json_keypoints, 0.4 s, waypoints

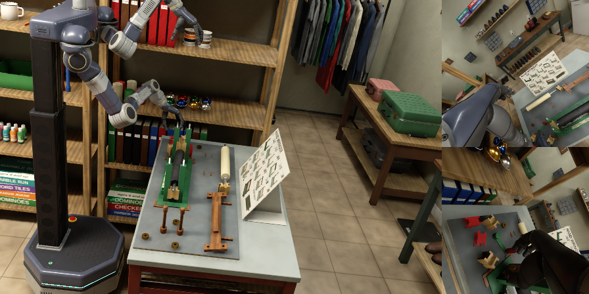R 452 121 155, 13 -28 -95, 88 47 -1, 43, tips 15 18 124, 21 76 125, 4 77 125, -13 77 122, -28 79 109. L 483 18 636, 0 0 -100, -100 0 0, 96, tips 15 12 123, 21 -106 124, 4 -106 125, -13 -107 122, -28 -104 102. Base. Camera 580 -1859 1114, 6 89 -46, 99 1 14
{"right": {"points": [436.3, 154.4, 269.3, 424.2, 106.4, 155.5, 480.2, 136.2, 154.6], "thumb": [14.7, 17.8, 124.0], "index": [21.2, 75.9, 125.4], "middle": [4.4, 76.6, 125.4], "ring": [-12.8, 76.8, 121.9], "little": [-27.6, 78.6, 109.1]}, "left": {"points": [482.7, 17.7, 755.7, 424.5, 18.0, 635.8, 540.5, 18.0, 635.6], "thumb": [15.1, 12.0, 123.1], "index": [21.1, -105.7, 124.2], "middle": [4.0, -106.2, 125.3], "ring": [-12.5, -106.9, 121.5], "little": [-28.1, -104.4, 102.2]}, "base": [0.0, 0.0, 0.000]}

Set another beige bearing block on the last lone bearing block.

{"right": {"points": [441.9, 158.9, 197.3, 426.7, 117.3, 81.3, 484.0, 144.4, 81.5], "thumb": [14.4, 18.2, 124.1], "index": [21.1, 75.5, 125.4], "middle": [4.4, 76.0, 125.2], "ring": [-12.8, 76.9, 122.0], "little": [-27.5, 78.3, 109.0]}, "left": {"points": [482.5, 17.4, 755.8, 424.4, 17.7, 635.8, 540.4, 17.7, 635.7]}, "base": [0.1, 0.0, 0.000]}
